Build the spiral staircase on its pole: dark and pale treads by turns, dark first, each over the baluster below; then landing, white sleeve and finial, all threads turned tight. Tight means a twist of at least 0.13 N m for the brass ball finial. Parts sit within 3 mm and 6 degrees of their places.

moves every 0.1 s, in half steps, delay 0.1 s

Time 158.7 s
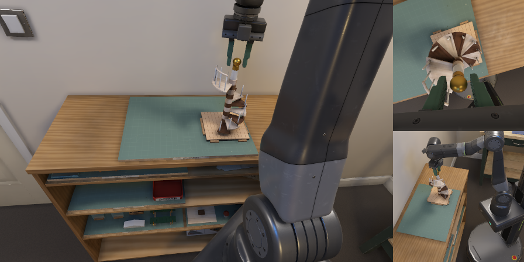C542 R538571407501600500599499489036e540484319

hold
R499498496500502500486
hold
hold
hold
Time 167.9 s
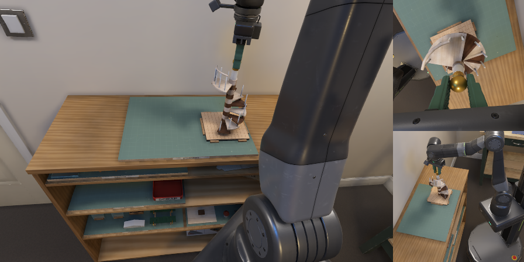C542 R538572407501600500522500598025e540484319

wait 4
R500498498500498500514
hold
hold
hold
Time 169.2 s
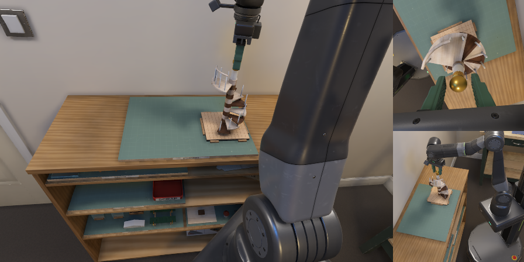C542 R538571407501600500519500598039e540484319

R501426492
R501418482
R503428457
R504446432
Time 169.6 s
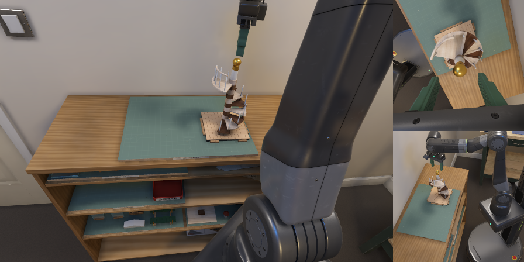C542 R538558405501600500519500598060e541482314

R506466420
R507482422
R505492436500500500500
R502496455
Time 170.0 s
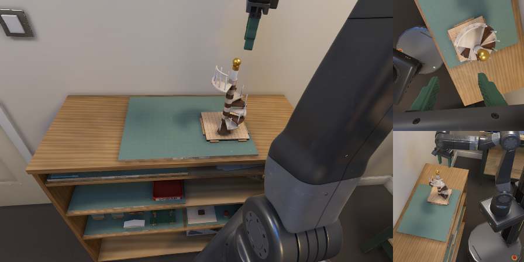C542 R539549390501600500519499598060e544480299

R500500476
hold
R500500498
hold
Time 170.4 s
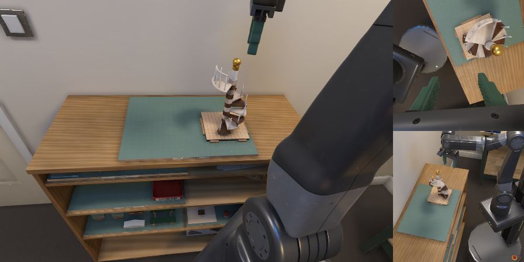C542 R540549384501600500519499598060e546480292

hold
hold
hold
hold
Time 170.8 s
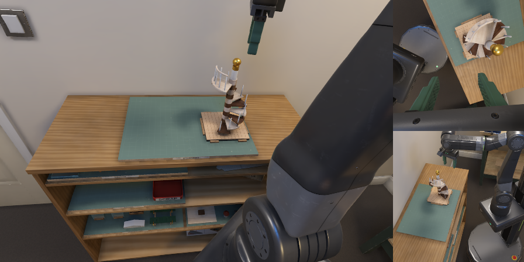C542 R540549384501600500519500598060e546480292

hold
hold
hold
hold
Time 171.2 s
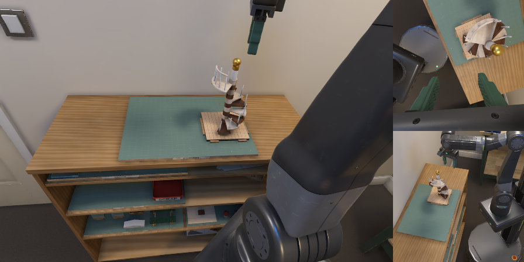C542 R540549384501600500519500598060e546480292

done
